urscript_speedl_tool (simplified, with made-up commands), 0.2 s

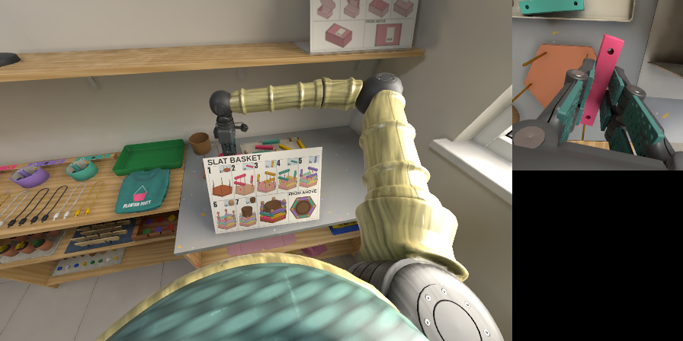R -115 505 569, 1 100 0, -5 0 -100, 17. Base. Head -20 47. Camera 656, 0 73 68, 100 0 0

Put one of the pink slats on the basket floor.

speedl(in_tool([-0.225, 0.049, 0.003, -0.02, -0.02, 0.58]), a=5)
rq_move(255)
set_base([0.000, 0.000, 0.00])
set_head([0.00, 0.00])
